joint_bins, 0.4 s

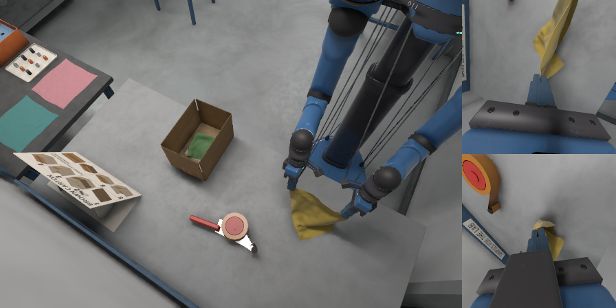R joints -7 -3 123 6 -95 101, 477 -143 165, 39 16 -91, -92 8 -39, 2. L joints -20 -1 121 1 -94 112, 480 69 177, 42 -16 -89, -91 -7 -42, 2. Torso joints 764. Base. Camera 886 -109 1239, -35 -26 -90, -51 86 -5

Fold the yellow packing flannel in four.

127 131 149 124 128 129 0 124 133 146 116 125 131 0 128 128 128 128
